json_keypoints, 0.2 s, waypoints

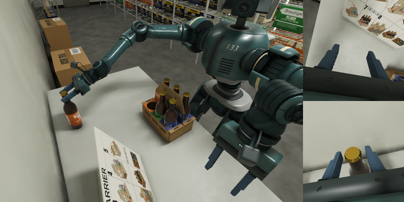R 780 -261 1011, 90 -4 -43, -4 -100 0, 50. L 506 392 1122, 32 2 -95, 11 -99 2, 61. Base. Camera 743 464 1507, -39 -65 -65, -86 51 1
{"right": {"points": [671.4, -256.6, 1062.2, 781.2, -226.1, 1010.7, 778.2, -296.2, 1010.6]}, "left": {"points": [467.7, 389.7, 1235.6, 509.9, 351.2, 1122.5, 501.1, 431.9, 1120.9]}, "base": [0.0, 0.0, 0.000]}

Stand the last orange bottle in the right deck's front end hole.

{"right": {"points": [677.8, -257.8, 1050.3, 786.8, -241.4, 998.7, 785.3, -281.5, 998.4]}, "left": {"points": [467.3, 389.9, 1234.6, 509.8, 350.7, 1121.7, 501.0, 432.2, 1119.9]}, "base": [-0.2, -0.4, 0.000]}
